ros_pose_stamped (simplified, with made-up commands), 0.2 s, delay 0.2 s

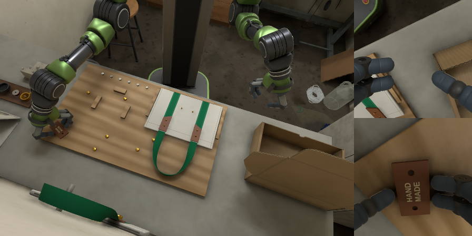R 596 -464 16, 0 1 -100, -77 64 0, 40, tips 0 -29 129, 12 28 131, -12 29 131. L 469 295 141, 0 0 -100, 70 71 0, 41, tips 0 30 130, 12 -28 131, -12 -28 131. Base. Camera 913 -41 800, -46 3 -89, -6 100 7
right_pose: {position: {x: 0.5965, y: -0.4642, z: 0.0161}, orientation: {x: -0.425, y: 0.905, z: 0.003, w: 0.002}}
right_gripper: {position: 0.0401}
right_thumb: {thumb_x: 0.0000, thumb_y: -0.0290, thumb_z: 0.1294}
right_index: {index_x: 0.0115, index_y: 0.0278, index_z: 0.1308}
right_middle: {middle_x: -0.0115, middle_y: 0.0286, middle_z: 0.1310}
left_pose: {position: {x: 0.4687, y: 0.2949, z: 0.1408}, orientation: {x: -0.380, y: -0.925, z: 0.002, w: 0.002}}
left_gripper: {position: 0.0411}
left_thumb: {thumb_x: 0.0000, thumb_y: 0.0297, thumb_z: 0.1296}
left_index: {index_x: 0.0115, index_y: -0.0285, index_z: 0.1306}
left_middle: {middle_x: -0.0115, middle_y: -0.0285, middle_z: 0.1306}
base: {forward: 0.0000, left: 0.0000, turn_left: 0.000}

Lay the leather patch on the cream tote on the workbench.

right_pose: {position: {x: 0.5964, y: -0.4642, z: 0.0158}, orientation: {x: -0.425, y: 0.905, z: 0.003, w: 0.002}}
right_gripper: {position: 0.0248}
right_thumb: {thumb_x: 0.0000, thumb_y: -0.0230, thumb_z: 0.1294}
right_index: {index_x: 0.0115, index_y: 0.0217, index_z: 0.1308}
right_middle: {middle_x: -0.0115, middle_y: 0.0223, middle_z: 0.1310}
left_pose: {position: {x: 0.4686, y: 0.2948, z: 0.1409}, orientation: {x: -0.380, y: -0.925, z: 0.002, w: 0.002}}
left_gripper: {position: 0.0413}
left_thumb: {thumb_x: 0.0000, thumb_y: 0.0296, thumb_z: 0.1296}
left_index: {index_x: 0.0115, index_y: -0.0280, index_z: 0.1305}
left_middle: {middle_x: -0.0115, middle_y: -0.0280, middle_z: 0.1305}
base: {forward: -0.0002, left: -0.0001, turn_left: 0.000}
